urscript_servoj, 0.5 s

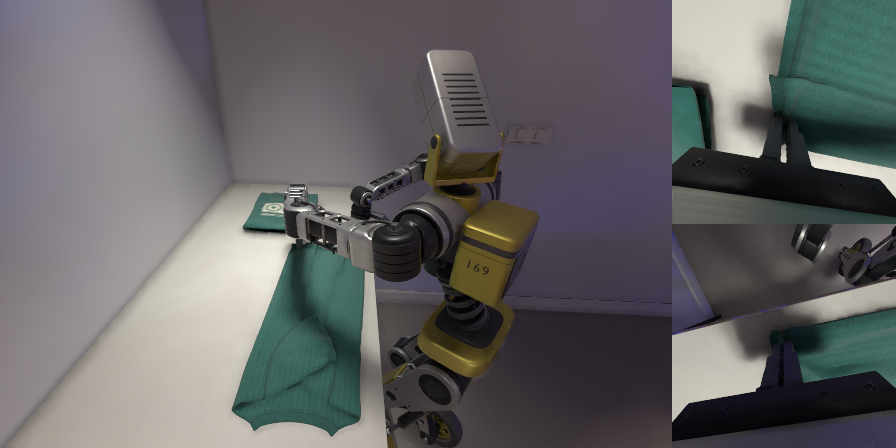R joints 79 37 -98 110 -104 79 37, 385 -114 20, 0 1 -100, -62 79 1, 3. L joints 80 -1 -95 42 86 -79 82, 560 16 20, 0 1 -100, -62 79 1, 8. Torso joints 385. Base. Camera -193 673 685, 57 -65 -50, -75 -67 2
servoj([1.3743, 0.6380, -1.7119, 1.9227, -1.8080, 1.3798, 0.6518]) # right
rq_move(248) # right
servoj([1.3929, -0.0234, -1.6615, 0.7282, 1.5078, -1.3851, 1.4333]) # left
rq_move(236) # left
set_torso([0.385])
set_base([0.000, 0.000, 0.0000])

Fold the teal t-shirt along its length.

servoj([1.4362, 0.6423, -1.6607, 1.9676, -1.7334, 1.4498, 0.6742]) # right
rq_move(246) # right
servoj([1.4522, 0.0296, -1.6244, 0.8240, 1.5227, -1.4560, 1.4670]) # left
rq_move(240) # left
set_base([0.000, 0.000, 0.0004])
